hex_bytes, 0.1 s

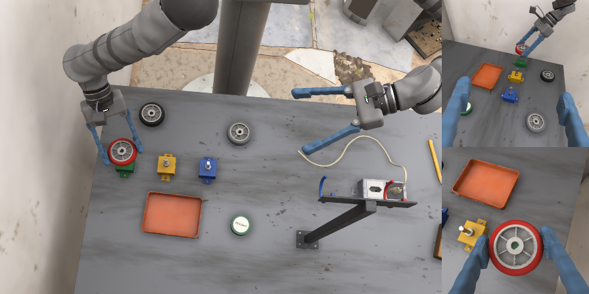R -185 1022 360, 24 80 -55, -91 0 -41, 72. L 237 825 374, -89 45 -10, -9 5 99, 124. Camera 1130, 6 93 35, 100 -7 0

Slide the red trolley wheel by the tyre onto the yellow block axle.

81F7D980A88A80173A7EF800800800800800800000
